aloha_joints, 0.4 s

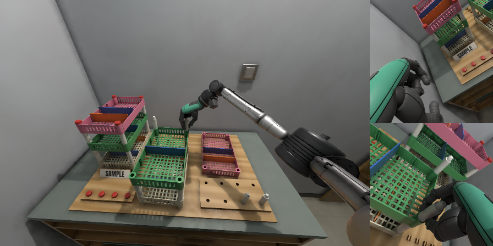R joints 72 26 -56 63 93 -75 -47, 587 -73 1094, 1 8 -100, 24 97 8, 0, tips 12 41 122, 32 59 125, 6 51 122, -10 43 56, -22 41 51. L joints 90 136 -59 131 117 -75 -10, 226 445 1242, 0 0 -100, -99 15 0, 19, tips 17 -23 107, 17 -71 107, 7 -44 74, -10 -40 66, -21 -39 60. Torso joints 364. Base. Camera 99 -9 1442, 83 -9 -56, -10 -99 0
[1.569, 2.379, -1.036, 2.280, 2.048, -1.304, -0.169, 0.19, 0.017, -0.023, 0.107, 0.017, -0.071, 0.107, 0.007, -0.044, 0.074, -0.010, -0.040, 0.066, -0.021, -0.039, 0.060, 1.264, 0.449, -0.971, 1.105, 1.624, -1.315, -0.828, 0.00, 0.012, 0.041, 0.122, 0.032, 0.059, 0.125, 0.006, 0.051, 0.122, -0.010, 0.043, 0.056, -0.022, 0.041, 0.051, 0.364, 0.000, 0.000, 0.000]

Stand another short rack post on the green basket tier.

[1.565, 2.372, -1.034, 2.276, 2.045, -1.303, -0.166, 0.20, 0.017, -0.023, 0.107, 0.017, -0.071, 0.108, 0.006, -0.044, 0.074, -0.010, -0.040, 0.066, -0.021, -0.039, 0.060, 1.256, 0.442, -0.977, 1.096, 1.620, -1.312, -0.835, 0.00, 0.023, 0.054, 0.117, 0.021, 0.043, 0.118, 0.006, 0.051, 0.121, -0.010, 0.043, 0.056, -0.021, 0.041, 0.051, 0.364, 0.000, 0.000, 0.000]
